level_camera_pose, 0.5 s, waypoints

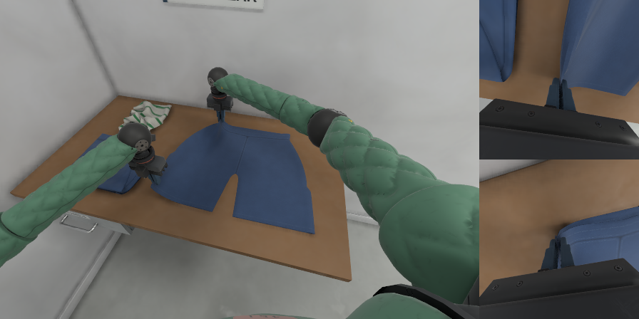R -86 659 844, 0 100 0, 97 0 -25, 7. L -297 634 459, 0 100 1, 97 0 -25, 4. Base. Head -10 48. Camera 1512, 0 75 66, 100 0 0
R479665461500600500597500475007 L426659365500600501597500475004 B500500500 E500500

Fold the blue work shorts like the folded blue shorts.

R484655460500600500597500475008 L435643362500600500597500475000
